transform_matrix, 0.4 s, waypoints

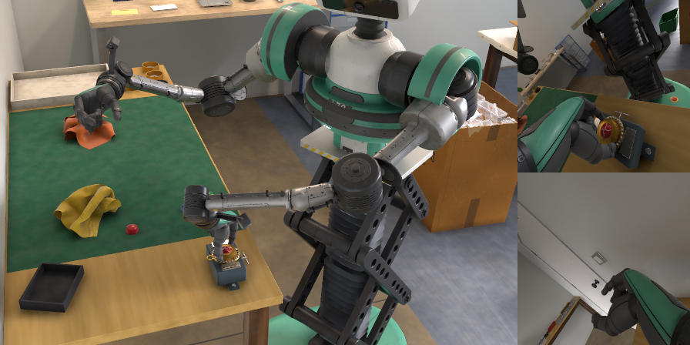R 532 -308 381, 28 96 -10, 96 -27 6, 24, tips 15 20 124, 15 74 125, 6 44 75, -10 40 66, -21 39 59. L 384 -97 61, -1 -1 -100, 94 33 -2, 27, tips 15 -18 124, 15 -76 125, 6 -44 71, -10 -40 64, -21 -39 57. Base. Camera 1186 705 983, -64 -56 -53, -67 74 2
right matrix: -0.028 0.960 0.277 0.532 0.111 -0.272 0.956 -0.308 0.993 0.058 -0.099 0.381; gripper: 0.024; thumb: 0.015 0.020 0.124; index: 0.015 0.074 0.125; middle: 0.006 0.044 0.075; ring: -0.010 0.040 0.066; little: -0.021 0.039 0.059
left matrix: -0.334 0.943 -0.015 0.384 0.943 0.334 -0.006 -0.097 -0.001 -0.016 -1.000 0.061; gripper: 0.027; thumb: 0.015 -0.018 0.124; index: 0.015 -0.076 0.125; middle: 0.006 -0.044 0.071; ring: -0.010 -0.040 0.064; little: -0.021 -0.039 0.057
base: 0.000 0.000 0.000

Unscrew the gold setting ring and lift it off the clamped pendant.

right matrix: -0.028 0.960 0.278 0.532 0.112 -0.274 0.955 -0.306 0.993 0.058 -0.100 0.381; gripper: 0.023; thumb: 0.015 0.021 0.125; index: 0.015 0.074 0.126
left matrix: -0.936 0.352 -0.014 0.384 0.352 0.936 -0.003 -0.096 0.012 -0.008 -1.000 0.063; gripper: 0.012; thumb: 0.016 -0.032 0.121; index: 0.016 -0.060 0.122; middle: 0.006 -0.044 0.067; ring: -0.010 -0.040 0.059; little: -0.021 -0.039 0.055
